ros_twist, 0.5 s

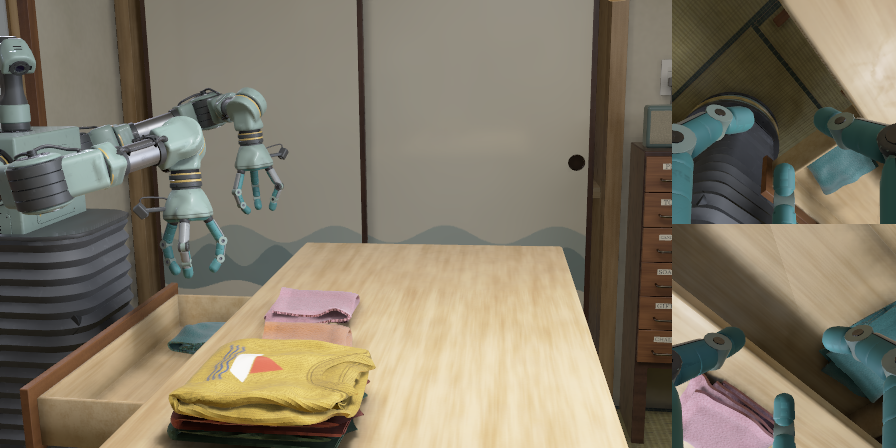R 513 -239 912, 6 -12 -99, -17 98 -13, 65, tips 0 -41 147, 35 20 147, -35 20 146. L 510 223 946, 8 -1 -100, 98 -17 8, 52, tips 0 34 146, 29 -17 147, -29 -17 147. Base. Camera 1069 -1635 1290, -19 96 -20, 98 19 -3

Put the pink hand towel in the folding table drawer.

right_twist: {linear: {x: -0.002, y: 0.000, z: 0.000}, angular: {x: -0.01, y: -0.01, z: 0.00}}
right_gripper: {position: 0.065}
right_thumb: {thumb_x: 0.000, thumb_y: 0.000, thumb_z: 0.000}
right_index: {index_x: 0.000, index_y: 0.000, index_z: 0.000}
right_middle: {middle_x: 0.000, middle_y: 0.000, middle_z: 0.000}
left_twist: {linear: {x: -0.002, y: 0.001, z: 0.001}, angular: {x: 0.00, y: 0.00, z: 0.00}}
left_gripper: {position: 0.052}
left_thumb: {thumb_x: 0.000, thumb_y: 0.000, thumb_z: 0.000}
left_index: {index_x: 0.000, index_y: 0.000, index_z: 0.000}
left_middle: {middle_x: 0.000, middle_y: 0.000, middle_z: 0.000}
cmd_vel: {linear: {x: 0.158, y: 0.009}, angular: {z: 0.010}}
